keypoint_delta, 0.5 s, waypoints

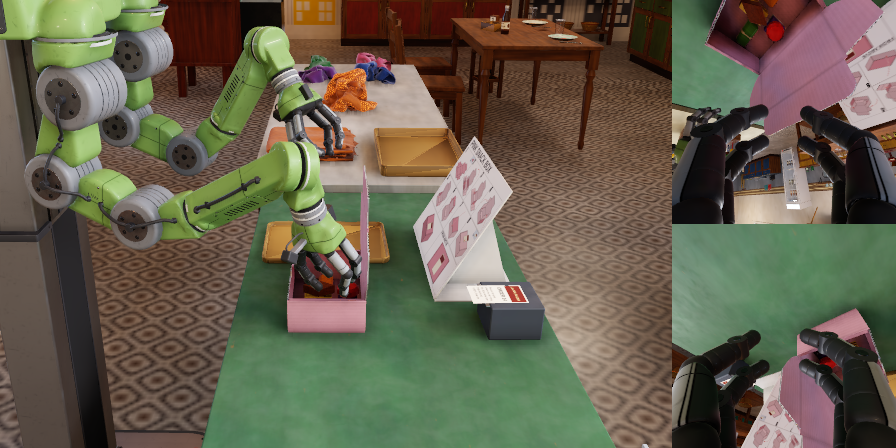R 1 608 1184, 27 94 23, -82 9 57, 39, tips 18 -31 147, 18 24 147, -18 24 147, -18 -25 147. L -20 451 1473, 49 79 -36, 71 -13 69, 32, tips 18 24 147, 18 -24 147, -18 -24 146, -18 24 147. Base. Camera 797, 0 39 92, 100 -1 0

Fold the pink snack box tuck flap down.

R593528509438489594444478530t500510499i500493498m500493498r500507498 L584491469470529533439545579t500500500i500499500m500500500r500500500
